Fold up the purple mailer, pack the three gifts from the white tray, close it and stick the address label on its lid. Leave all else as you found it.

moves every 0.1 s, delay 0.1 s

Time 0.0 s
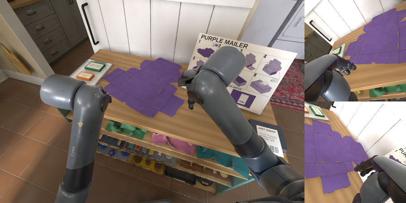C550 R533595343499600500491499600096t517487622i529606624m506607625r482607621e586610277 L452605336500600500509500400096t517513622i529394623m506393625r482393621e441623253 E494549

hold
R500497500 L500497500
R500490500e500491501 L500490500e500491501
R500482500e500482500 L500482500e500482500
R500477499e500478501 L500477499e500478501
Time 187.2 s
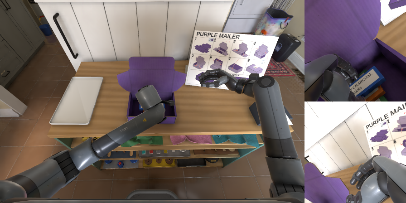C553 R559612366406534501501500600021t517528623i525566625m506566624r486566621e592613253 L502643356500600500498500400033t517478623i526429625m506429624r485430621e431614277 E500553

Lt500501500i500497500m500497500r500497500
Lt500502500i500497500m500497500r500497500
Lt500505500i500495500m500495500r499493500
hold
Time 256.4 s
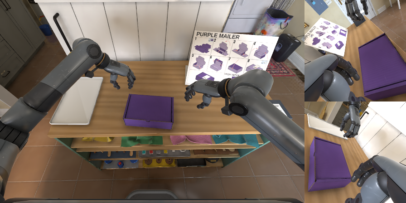C553 R543613337491599510433486573035t517521623i526573625m506573624r485573621e615592245 L469618366500600500402500481036t517480623i526427625m506427624r485426621e401588289 E500553

B485500500
B471500500
B462500500
B464500500
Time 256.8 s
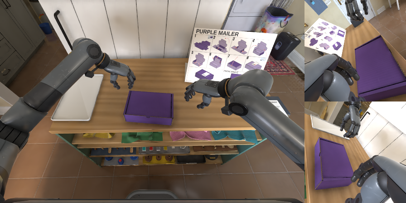C553 R543613337491599510433487573035t517521623i526573625m506573624r485573621e615592246 L469619366500600500402500481036t517480623i526427625m506427624r485426621e401588290 E500553

R500499498500500500500 B476500500
R500502505
hold
hold
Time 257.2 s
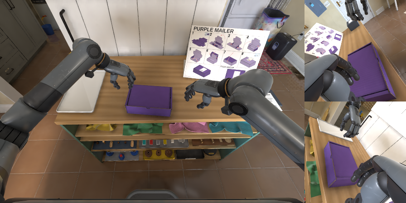C553 R543613338491599511433486573035t517521623i526573625m506573624r485573621e615592247 L469618367500600501402500481036t517480623i526427625m506427624r485426621e401588290 E500553

hold
hold
L500497496
hold
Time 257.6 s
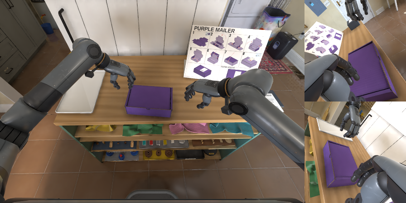C553 R543613338491599510433486573035t517521623i526573625m506573624r485573621e615592246 L469618367500600501402500481036t517480623i526427625m506427624r485426621e401588290 E500553

hold
hold
hold
R513500496503503501500
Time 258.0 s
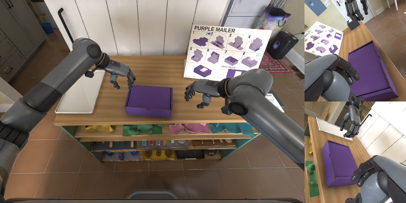C553 R543613337491599510433487573035t517521623i526573625m506573624r485573621e615592245 L469618366500600500402500481036t517480623i526427625m506427624r485426621e401588289 E500553

R528503496507505503500
R540505495510507504500
R547506494512509505500
R550506494512510505500
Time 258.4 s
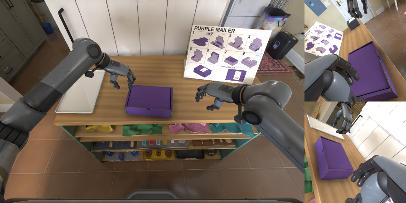C553 R556614336488597522440475576035t517521623i526573625m506573624r485573621e615592232 L469618366500600500402500481036t517480623i526427625m506427624r485426621e401588289 E500553

R551506494512511504500
R551506494512511504500
R551507494512511504500
R552507494512510504500e485497469
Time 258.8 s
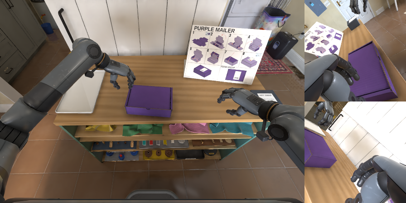C553 R579617334486590542456456578035t517521623i526573625m506573624r485573621e610591209 L469618366500600500402500481036t517480623i526427625m506427624r485426621e401588289 E500553

R551507494513510505500e488496475
R550507494513510505500e489498481
R550507494512510505500e484509488
R551506495512511505500
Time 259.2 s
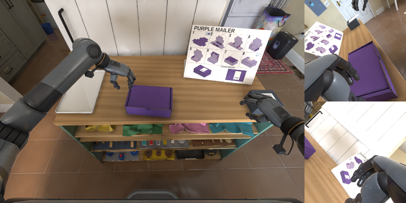C553 R601619331488579561471439574035t517521623i526573625m506573624r485573621e604590198 L469618366500600500402500481036t517480623i526427625m506427624r485426621e401588289 E500553

R551506495512511504500
R550506495512510504500
R550506495513510505500
R550507495513510505500
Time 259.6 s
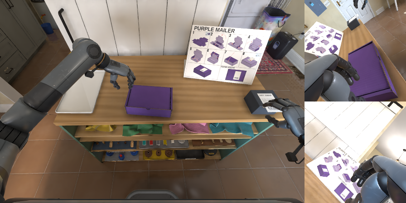C553 R624622329494565576487424564035t517521623i526573625m506573624r485573621e591603199 L469618366500600500402500481036t517480623i526427625m506427624r485426621e401588289 E500553

R548507495512510504500e486521525
R539506496510508504500
R528504497507506503500
R514502498
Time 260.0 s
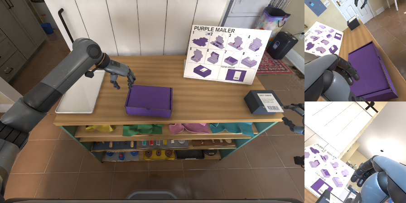C553 R643624327501551586500414551035t517521623i526573625m506573624r485573621e584613210 L469618366500600500402500481036t517480623i526427625m506427624r485426621e401588289 E500553

R504500499
R500499500500501500500
hold
hold
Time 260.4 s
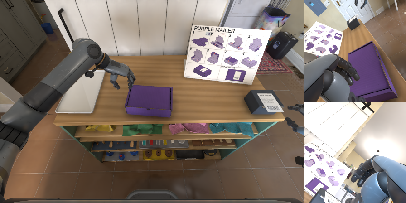C553 R645624327503550587502413550035t517521623i526573625m506573624r485573621e584614212 L469618366500600500402500481036t517480623i526427625m506427624r485426621e401588289 E500553

R500507500501500500500
R500514500503500500500
R500520500504500500500
R501524502505500500500
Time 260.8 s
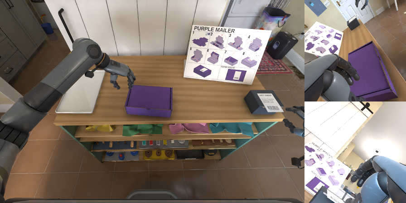C553 R645628327503547588502412547035t517521623i526573625m506573624r485573621e582616215 L469618366500600500402500481036t517480623i526427625m506427624r485426621e401588289 E500553

R500523506504500500500
R499519511503500500500
R499512518
R500505522e506501516
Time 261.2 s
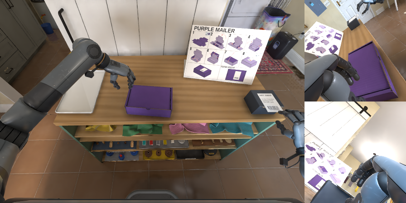C553 R645637331502542591502409542035t517521623i526573625m506573624r485573621e579619223 L469618366500600501402500481036t517480623i526427625m506427624r485426621e401588289 E500553

R500501520e507499512
R500500514e504499509
R501500507e502500504
Re501500501
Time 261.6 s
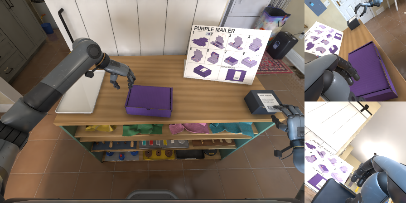C553 R645638338502542590502409542035t517521623i526573625m506573624r485573621e582619229 L469618366500600500402500481036t517480623i526427625m506427624r485426621e401588289 E500553

hold
hold
Rt500503500i500496500m500498500r500497500
Rt500505500i499494500m500495500r500495500
Rr500495500
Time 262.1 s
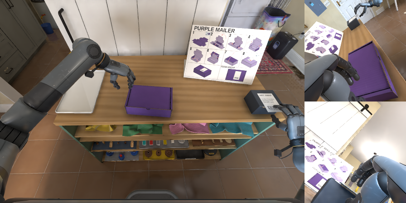C553 R645638338503543590502410543035t517521623i526572625m506573624r485573621e582619229 L469618366500600500402500481036t517480623i526427625m506427624r485426621e401588289 E500553

Rt500504500i499494500m500495500r500494500
Rt500503500i499494500m500495500r500494500
Rt500503500i499494499m500495500r501494500
Rt500503500i499494499m500495500r501494500
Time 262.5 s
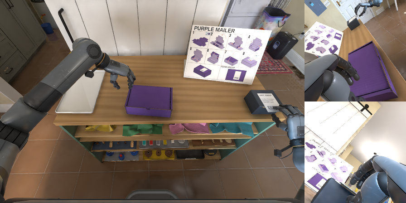C553 R645638338503543590502410543022t517527623i525565625m506566624r486566621e582619229 L469618366500600500402500481036t517480623i526427625m506427624r485426621e401588289 E500553

Rt500503500i499494500m500495500r501494500
Rt500504500i500496500m500495500r501494500
Rt500504500i500496500m500495500r501494500
Rt500504500i500495500m500495500r501494500
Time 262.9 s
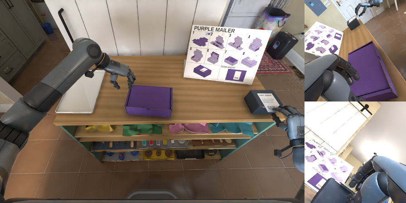C553 R645638338503543590502410543013t517530623i524558625m506560625r486558621e582619229 L469618366500600500402500481036t517480623i526427625m506427624r485426621e401588289 E500553

Rt500504500m500495500r500495500
Rt500504500i500495500m500495500
Rt500504500i500499500m500495500
Rt500504500
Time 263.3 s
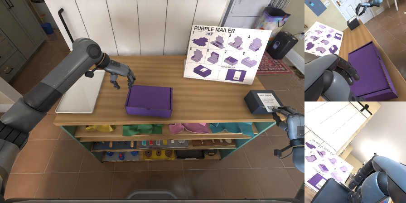C553 R645638338503543590502410543003t517535623i524554625m506554625r487552621e582619229 L469618366500600500402500481036t517480623i526427625m506427624r485426621e401588289 E500553

R500500500t500505500m500500499
Rt500501500i500498499m500498499r500498500
Rt501506498i500494498m500497498r500496500
Rt501511496i499491497m500494498
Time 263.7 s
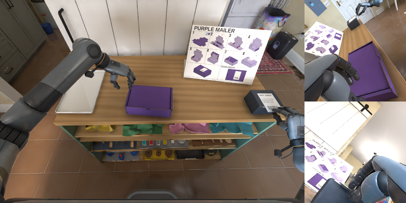C553 R645638338503543590502410543000t517537624i524553625m506553625r487551622e582619229 L469618366500600500402500481036t517480623i526427625m506427624r485426621e401588289 E500553

Rt502516494i499490497r500496498
Ri499492497r500496498
Rt502516494i499492497m500495498
Rr500497499
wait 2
R500499499
R500497498
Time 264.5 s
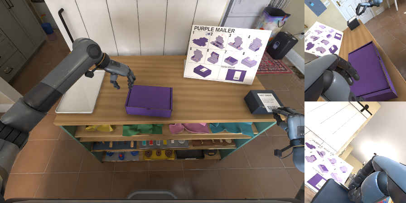C553 R645638338503542591501409542000t517538623i524551625m506552625r487550622e582619229 L469618366500600500402500481036t517480623i526427625m506427624r485426621e401588289 E500553

R500494497
R499491496
R499488494
R500485494
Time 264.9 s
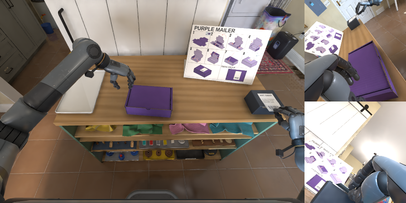C553 R645635338502543590501410543000t517539623i524551625m506551625r487548621e582619227 L469618366500600500402500481036t517480623i526427625m506427624r485426621e401588289 E500553

R500476497
R500468500e506495486
R499470501e507494488
R499477501e506495492
